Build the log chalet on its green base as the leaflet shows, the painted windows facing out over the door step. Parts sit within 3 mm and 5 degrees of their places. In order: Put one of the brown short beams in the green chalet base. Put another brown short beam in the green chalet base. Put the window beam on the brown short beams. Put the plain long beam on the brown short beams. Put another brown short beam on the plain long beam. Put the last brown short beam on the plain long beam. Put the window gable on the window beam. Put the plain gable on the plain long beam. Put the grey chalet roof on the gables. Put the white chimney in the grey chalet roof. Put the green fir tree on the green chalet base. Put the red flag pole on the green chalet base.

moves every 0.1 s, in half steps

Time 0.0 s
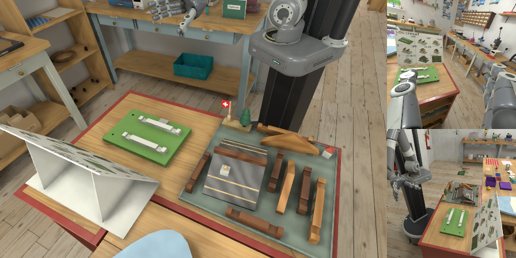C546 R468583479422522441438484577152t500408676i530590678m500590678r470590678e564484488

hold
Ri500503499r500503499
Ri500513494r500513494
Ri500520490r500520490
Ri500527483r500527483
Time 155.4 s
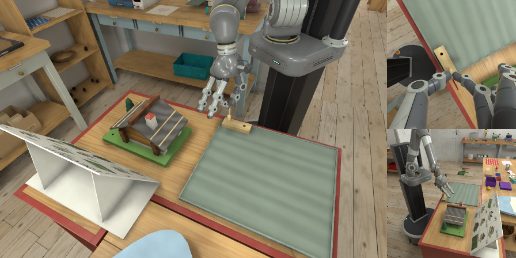C546 R524632406509597477417495445000t500487675i530607670m500511678r470607670e575487445

R500482500
R500462500i500493504r500494503
R500440500
R494426499
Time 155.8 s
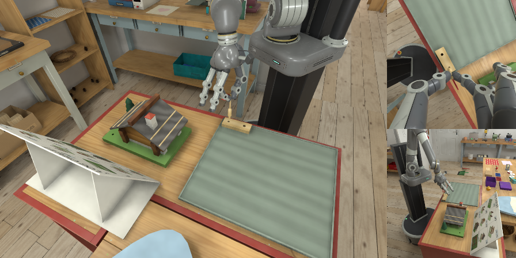C546 R524622406509597476417494445000t500487675i530600674m500511678r470600674e576484455

R473418498i500497501r500496502
R451414495
R432422494i500498501r500496502
R418432492i500497501r500497501e505506449
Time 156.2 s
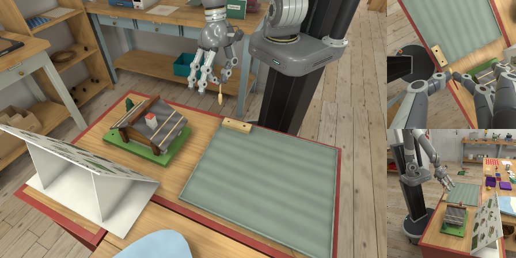C546 R513604405509597476417494445000t500487675i530598675m500511678r470597676e575482468

R409444489
R403452486
R397462489
R396468491
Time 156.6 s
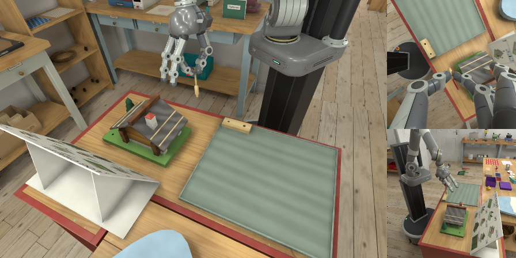C546 R491594402509597477417495445000t500487675i530595676m500511678r470595676e573486448

R395474489500502500500
R393480489
R391486487
R391492489e420552449
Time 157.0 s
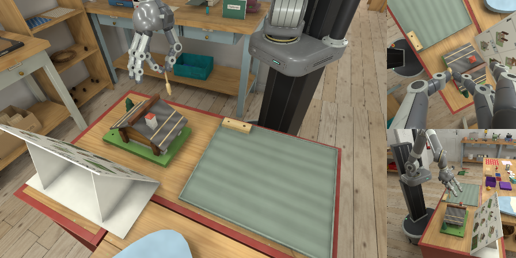C546 R468590400510597478416496445000t500487675i530595676m500511678r470595676e558496432

R393498489e417556457
R395504489e413558470
R393512489498502502500e410562481
R393518489e407570489
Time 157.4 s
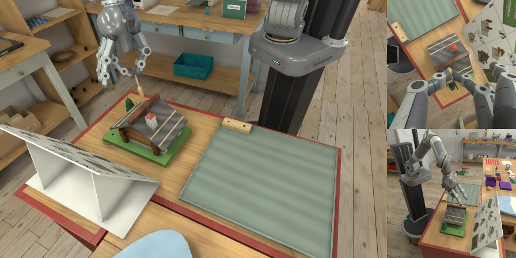C546 R445591398510597478416496446000t500487675i530595676m500511678r470595676e538509425

R397528489e407574497
R402540490e408580505
R406552491e411586511
R414564492
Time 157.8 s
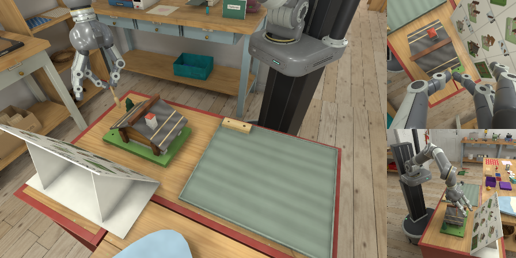C546 R424601396510597478416496446000t500487675i530595676m500511678r470595676e517528426

R428578492
R440588492498502502500
R459586494
R475580496
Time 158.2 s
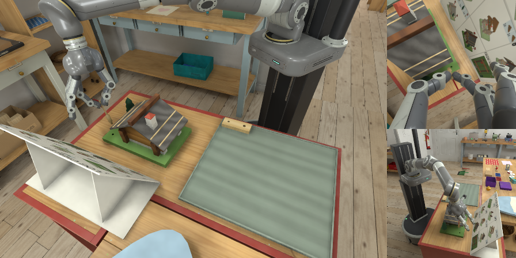C546 R413619395510597478416497446000t500487675i530595676m500511678r470595676e503547431

R489562495
R494546499
R498524500
hold
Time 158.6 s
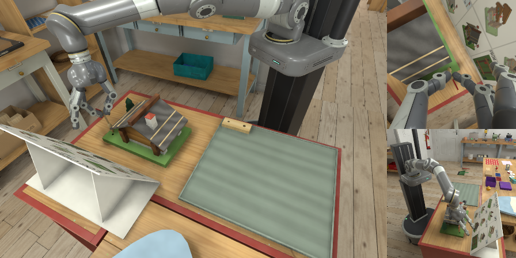C546 R412627394509597477416496447000t500487675i530595676m500511678r470595676e501552430

hold
hold
hold
hold
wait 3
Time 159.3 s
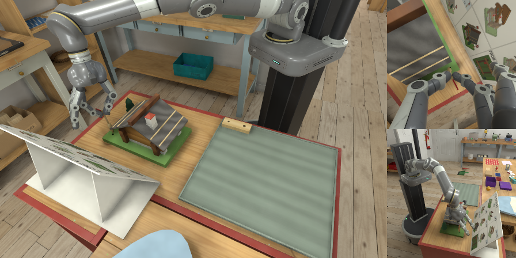C546 R412627394509597477416495447000t500487675i530595676m500511678r470595676e502551430

R500502500498500502500
R500504500496498503500
R502506498497496505500
R500506500
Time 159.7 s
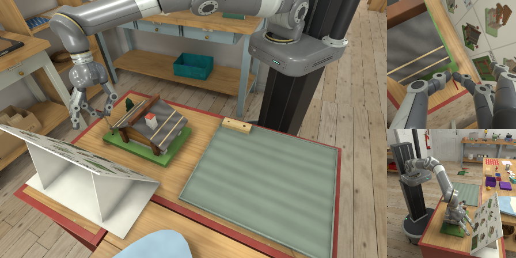C546 R412628394507597475417492445000t500487675i530595676m500511678r470595676e503549429

R502506500498498502500
R500508502
R500510500
R500510500
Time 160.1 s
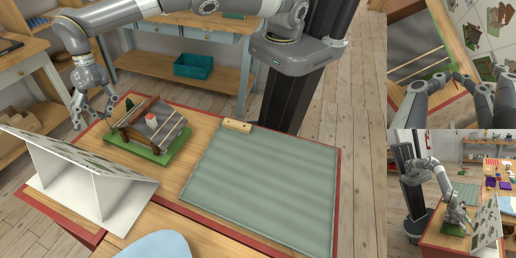C546 R412630394507597475417491445000t500487675i530595676m500511678r470595676e503549429

R500510500
R500510500e501508494
R500510500
R500508500
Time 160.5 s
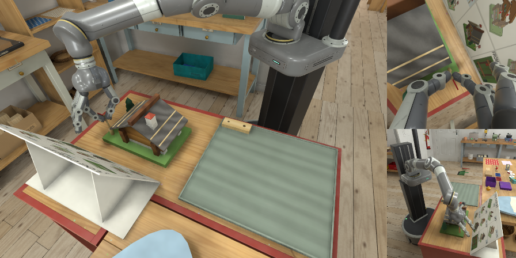C546 R412632394507597475417491445000t500487675i530595676m500511678r470595676e503550428

R500504500
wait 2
Rt500505498m500491496
Rt500499500m500499500
Rt500498500m500501500
Rt500497500m500502500
Rt500497500m500504500
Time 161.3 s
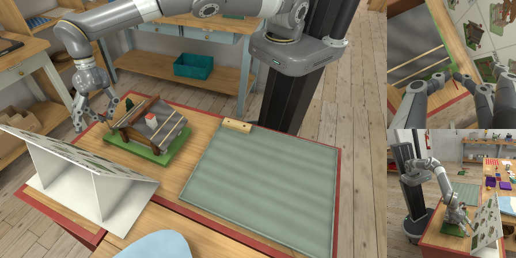C546 R412633394506597475417491445004t500485675i530595676m500513678r470595676e503550428

Rt500494500i500508496m500506500r500508496
Ri500519490r500518490
Ri500520488r500520488
Ri500516489r500518488
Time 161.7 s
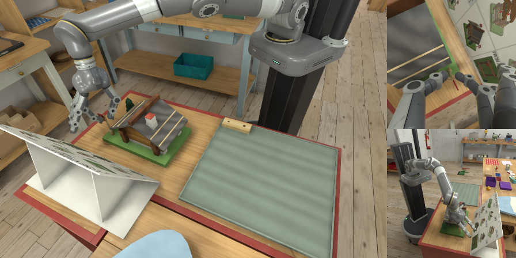C546 R412633394507597475417491445015t500480676i530611668m500518678r470610668e503550428

Ri500511491r500513490
R500492500i500509493
R500478500i500506495r500505496
R502460502
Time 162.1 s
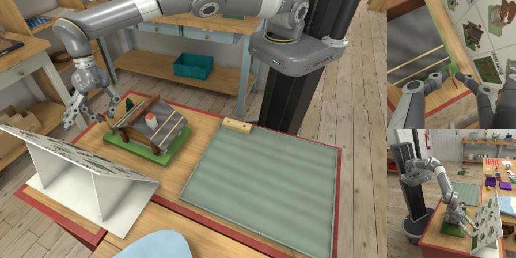C546 R412631394507597475417491445016t500479676i530624657m500519678r470624658e504550428

R505446503
R520438509i500503497
R539436519
R552438525
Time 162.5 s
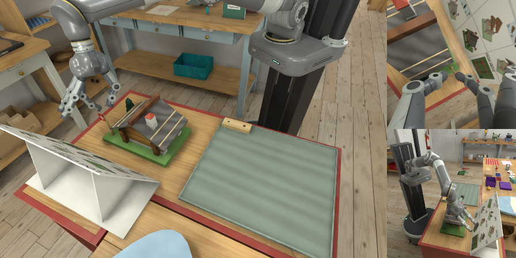C546 R416618396506596474417491445016t500479676i530622660m500519678r470625657e509539427

R554444526e553430488
R546456524
R537468517
R524478511
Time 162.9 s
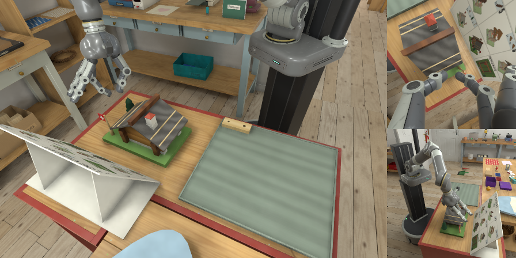C546 R426608401506596474417490445016t500479676i530622659m500519678r470625657e519525426

hold
hold
hold
R500500502
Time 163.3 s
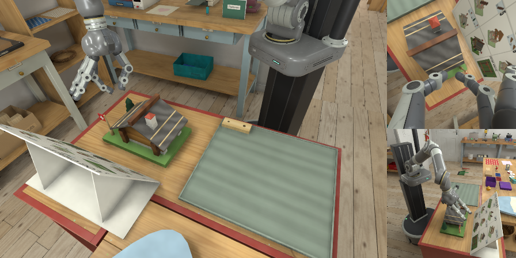C546 R427607402506597475417491445016t500479676i530622659m500519678r470625657e520524426

hold
hold
hold
hold
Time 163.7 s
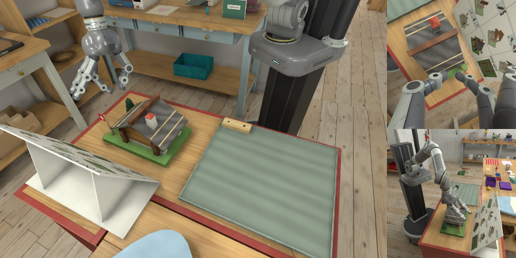C546 R427607402507597475417491445016t500479676i530622659m500519678r470625657e520524426

hold
hold
hold
hold
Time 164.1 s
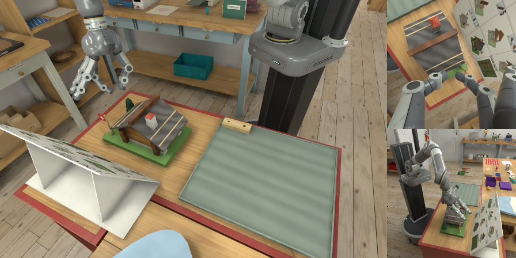C546 R427607402507597475417491445016t500479676i530622659m500519678r470625657e520524426

done
